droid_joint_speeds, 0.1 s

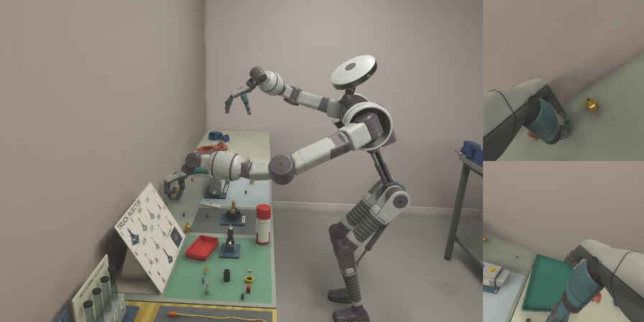R joints 122 53 -70 110 65 -97 63, 744 -250 407, 0 0 -100, 97 -23 0, 119, tips 21 -14 152, 30 130 154, 6 130 155. L joints 90 19 -45 47 36 -57 18, 1046 232 27, 3 0 -100, -100 0 -3, 7, tips 22 -39 153, 24 -79 155, 8 -54 93. Torso joints 437. Base. Camera 589 2071 834, 5 -95 -31, -100 -6 2

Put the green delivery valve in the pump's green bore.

[0.00, 0.00, 0.00, 0.00, 0.00, 0.00, 0.00, 0.00, 0.000, 0.000, 0.000, 0.000, 0.000, 0.000, 0.000, 0.000, 0.000, 0.00, 0.00, 0.00, 0.00, 0.00, 0.00, 0.00, 1.00, -0.004, -0.016, 0.000, -0.001, 0.020, 0.000, 0.000, 0.000, 0.000, 0.000, 0.000, 0.000, 0.00]
